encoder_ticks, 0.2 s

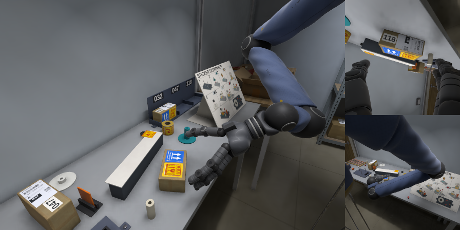R joints 45 39 -122 125 85 -54 -79, 560 -98 107, 83 18 -52, -31 94 -17, 152, tips 0 -95 175, 15 94 177, -15 93 176. Torso joints 911. Base. Camera 487 318 458, 28 -85 -45, -95 -30 -3
2556,2495,659,3468,3010,1437,1151,152,0,-95,175,15,94,177,-15,93,176,911,0,0,2048

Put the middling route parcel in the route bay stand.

2472,2514,726,3439,2995,1550,1219,152,0,-95,175,15,94,177,-15,93,177,911,0,0,2048
